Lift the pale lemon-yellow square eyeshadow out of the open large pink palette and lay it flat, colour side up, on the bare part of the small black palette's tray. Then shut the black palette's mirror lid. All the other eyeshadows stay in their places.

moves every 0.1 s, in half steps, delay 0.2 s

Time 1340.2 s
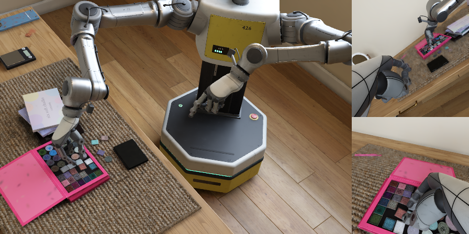C547 R437820493541588476422520441006t516534634i517566635m507547580r489543571e435766611 L545786522487599490577517561000t527415602i531381631m506456571r490459563e661736555

R494496500
hold
R501498502
hold
R505498502
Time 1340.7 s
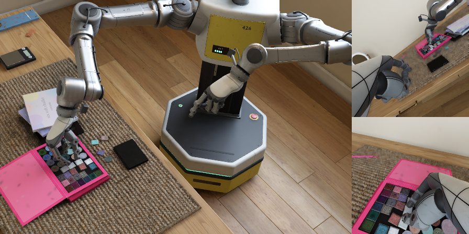C547 R434820492541588475422520441006t516534634i517566635m507547580r489543571e435766611 L546786522487599490577517561000t527415602i531381631m506456571r490459563e661736555

R520498501501498502500
R535496501e505496491
R550496501500496500500e506492489
R558498500500496500500
R554502499500496500500
R544502501
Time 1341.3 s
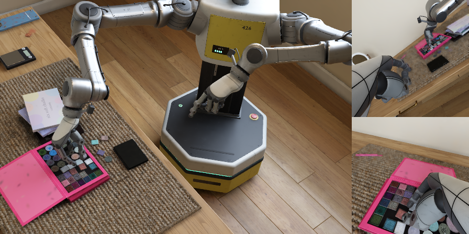C547 R442820492541588477423520440006t516534634i517566635m507547580r489543571e436765610 L546786522487599490577517561000t527415602i531381631m506456571r490459563e661736555

R529504501500498500500
R518504501
R510502503
R505500502
hold
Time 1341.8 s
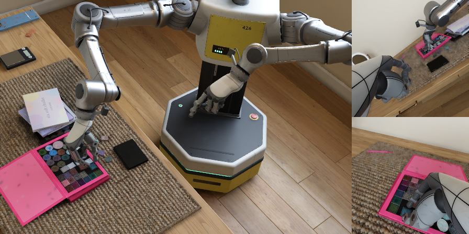C547 R451822492541588477424520438006t516534634i517566635m507547580r489543571e436766609 L545786522487599490577517561000t527415602i531381631m506456571r490459563e661736555

hold
hold
hold
R503498501
hold
R502498499
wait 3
